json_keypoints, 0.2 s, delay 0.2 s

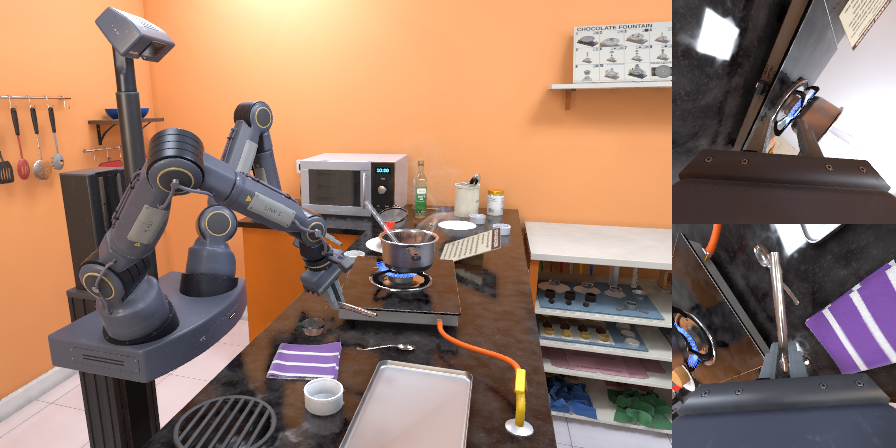R 477 34 974, 16 39 -91, -35 -84 -42, 12. L 352 402 986, 89 -5 -45, 43 43 79, 36. Base. Camera 814 -1003 1430, -30 92 -24, 95 30 -1
{"right": {"points": [457.3, -12.3, 1082.9, 482.6, 47.6, 980.8, 471.4, 20.8, 967.3]}, "left": {"points": [245.5, 407.6, 1040.2, 364.3, 414.2, 1008.2, 340.4, 389.8, 963.6]}, "base": [0.0, 0.0, 0.000]}

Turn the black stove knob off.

{"right": {"points": [456.9, -12.4, 1083.1, 480.2, 42.6, 978.5, 473.2, 25.9, 970.1]}, "left": {"points": [237.4, 389.2, 994.5, 356.5, 401.6, 965.2, 332.1, 391.8, 915.6]}, "base": [-0.2, 0.1, 0.000]}
